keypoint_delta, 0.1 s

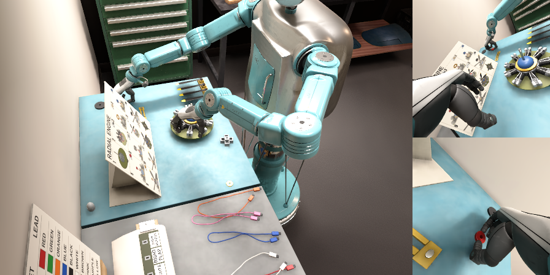R -372 965 1142, 0 100 1, -96 0 -28, 12, tips 17 27 107, 17 64 108, 6 44 74. L -45 789 788, 0 100 0, 91 0 -41, 62, tips 15 -8 124, 21 -85 125, 4 -86 125. Base. Camera 962, 1 72 69, 100 -2 0

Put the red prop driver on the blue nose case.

R500501500496499499505499502t500503498i501496497m500500497 L500500500504500498496500502t500500500i500500500m500500500 B500500500
